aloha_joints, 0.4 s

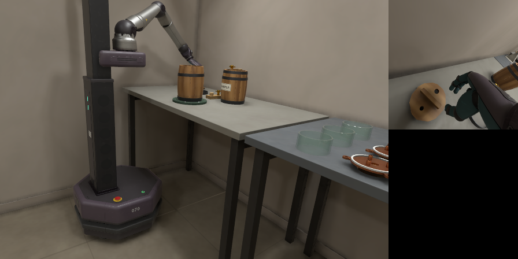R joints -29 63 -10 66 141 -46 -73, 691 164 899, 7 6 -100, 59 -81 0, 34, tips 15 22 124, 24 72 125, 6 72 125, -10 40 66, -22 39 59. Torso joints 748. Base. Camera -486 -1409 1073, 57 76 -29, 81 -58 6
[-0.504, 1.098, -0.170, 1.156, 2.467, -0.794, -1.270, 0.36, 0.015, 0.022, 0.124, 0.024, 0.072, 0.125, 0.006, 0.072, 0.125, -0.010, 0.040, 0.066, -0.022, 0.039, 0.059, 0.748, 0.000, 0.000, 0.000]

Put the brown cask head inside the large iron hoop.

[-0.472, 1.348, -0.065, 0.749, 2.474, -1.087, -1.152, 0.36, 0.015, 0.022, 0.124, 0.024, 0.072, 0.125, 0.007, 0.072, 0.125, -0.010, 0.040, 0.065, -0.022, 0.040, 0.059, 0.749, 0.000, 0.000, 0.000]
